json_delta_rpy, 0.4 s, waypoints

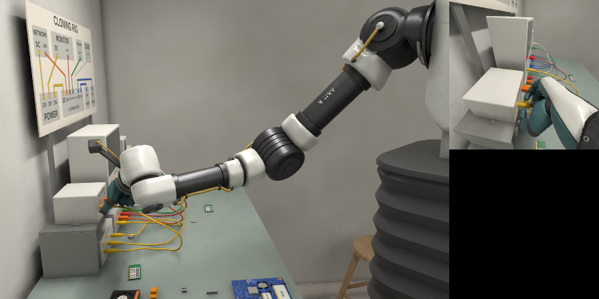R 415 -677 142, 36 -45 -82, -70 -71 8, 9, tips 17 30 106, 18 64 108, 6 44 71, -10 41 62, -22 40 56. Base. Camera 768 135 470, -66 -72 -21, -73 68 0

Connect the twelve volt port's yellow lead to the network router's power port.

{"arm": {"position": {"x": -2.6, "y": 1.3, "z": 1.7}, "rotation": {"roll": 0.0, "pitch": -0.1, "yaw": 0.0}, "grip": 0.08, "thumb": {"thumb_x": -0.3, "thumb_y": 0.1, "thumb_z": 0.1}, "index": {"index_x": -0.3, "index_y": 0.7, "index_z": -0.1}, "middle": {"middle_x": 0.0, "middle_y": -0.8, "middle_z": 2.8}, "ring": {"ring_x": 0.0, "ring_y": 0.0, "ring_z": 3.3}, "little": {"little_x": 0.2, "little_y": 0.0, "little_z": 3.3}}, "base": {"forward": 0.0, "left": 0.1, "turn_left": 0.0}}
